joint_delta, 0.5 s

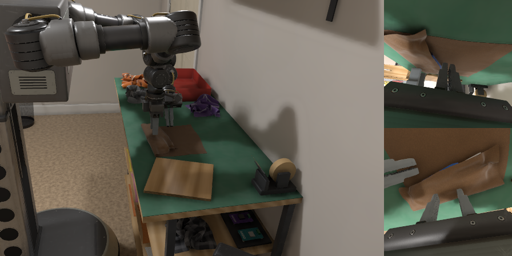R joints 98 1 -118 109 -61 0 17, 419 -33 44, 0 0 -100, -3 -100 0, 39. L joints 81 28 -107 100 -32 4 62, 491 18 37, -3 -67 -75, 99 -11 6, 4. Torso joints 676. Base. Camera 212 -1134 608, 28 85 -44, 96 -27 8

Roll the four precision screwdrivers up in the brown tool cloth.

R517531501499499518469500 L589458462484422518383514 B500500500
